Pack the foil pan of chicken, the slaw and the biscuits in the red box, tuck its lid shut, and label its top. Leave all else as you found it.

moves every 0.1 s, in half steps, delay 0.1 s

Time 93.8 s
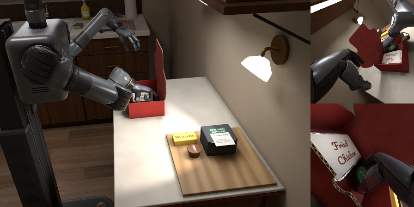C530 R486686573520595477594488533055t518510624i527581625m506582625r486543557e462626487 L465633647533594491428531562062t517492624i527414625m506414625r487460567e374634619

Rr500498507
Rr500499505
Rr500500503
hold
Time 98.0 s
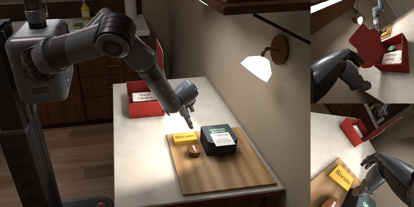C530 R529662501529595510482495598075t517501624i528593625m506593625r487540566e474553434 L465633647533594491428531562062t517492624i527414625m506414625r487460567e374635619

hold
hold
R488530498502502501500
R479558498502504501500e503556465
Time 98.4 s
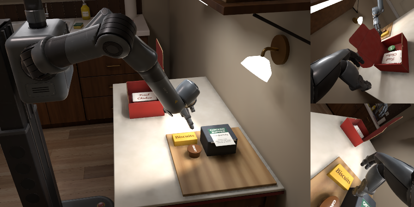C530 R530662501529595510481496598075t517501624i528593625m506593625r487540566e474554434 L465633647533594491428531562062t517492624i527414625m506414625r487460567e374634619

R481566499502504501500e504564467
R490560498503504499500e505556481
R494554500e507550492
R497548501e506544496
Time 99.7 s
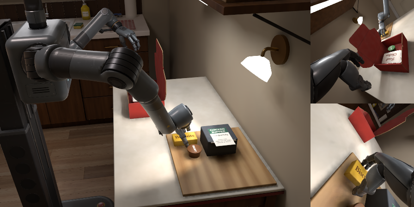C530 R526684501529595510484494599070t517503624i527590625m506590625r487540566e477574428 L465633647533594491428531562062t517492624i527414625m506414625r487460567e374635619

Rt500510500i499489500m500489500
Rt500508500i500495500m500495500
Rt500501500i500500499m500500499
Rt501505499i500499499m500499499r500500498
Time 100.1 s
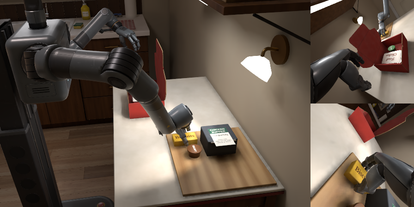C530 R526684501529595510484494599051t517511624i526579625m506579625r487540566e477574428 L465633647533594491428531562062t517492624i527414625m506414625r487460567e374635619

Rt501509499i500497500m500497499r500500497
Ri500496500m500496499
Rt500510499i499493500m500493499r500500497
Rt500510499r500500497
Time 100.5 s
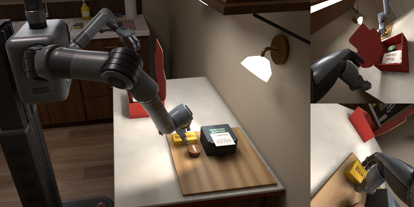C530 R526684500529595510484494599050t517513623i527580625m506579624r487540564e477574428 L465633647533594491428531562062t517492624i527414625m506414625r487460567e374635619

hold
R500492500t501511499r500500497
R500484500
R500472500
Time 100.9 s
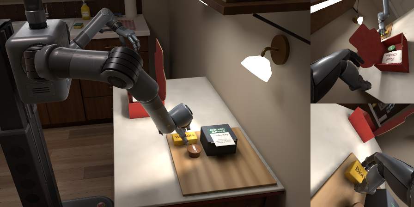C530 R526683501529595510484494599049t517512623i526578625m506578624r487540560e477574428 L465633647533594491428531562062t517492624i527414625m506414625r487460567e374635619

R498460499r500501498
R500444500
R500430500
R500420500r500501499
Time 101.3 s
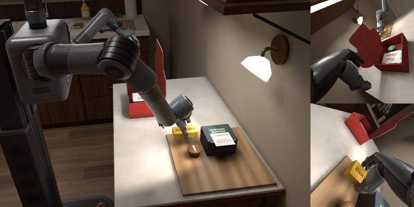C530 R526673501529595510484494599049t517512623i526578625m506578624r487541558e475566428 L465633647533594491428531562062t517492624i527414625m506414625r487460567e374635619

R500420500
R499450502e487462501
R500484500r500501499e496490499
R501500498
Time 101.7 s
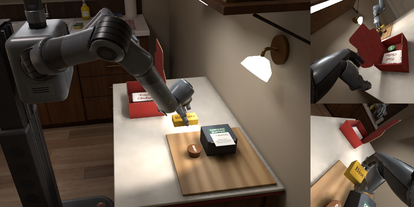C530 R526660501529595510484494599049t517512623i526578625m506578624r487542557e472554428 L465633647533594491428531562062t517492624i527414625m506414625r487460567e374635619

hold
R494500504
R465498529
R436498554
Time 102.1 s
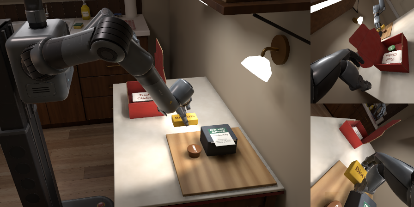C530 R525660502529595510484494599049t517512623i526578625m506578624r486543557e472554428 L465633647533594491428531562062t517492624i527414625m506414625r487460567e374635619

R423496566
R420496568
R426498570500502500500
R430500574
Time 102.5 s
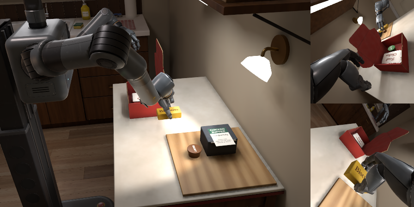C530 R508659516529595510484495599049t517512623i526578625m506578624r486543557e471558424 L465633647533594491428531562062t517492624i527414625m506414625r487460567e374635619

R436500580
R444498588
R452500591
R457500595
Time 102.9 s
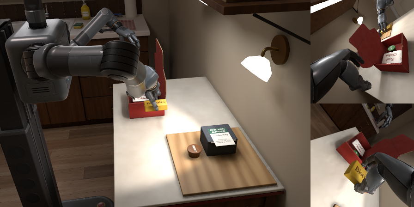C530 R495659534529595509485495599049t517512623i526578625m506578624r486543557e476568428 L465633647533594491428531562062t517492624i527414625m506414625r487460567e374635619

R465500596e530526576
R470500598
R474500599
R478500601
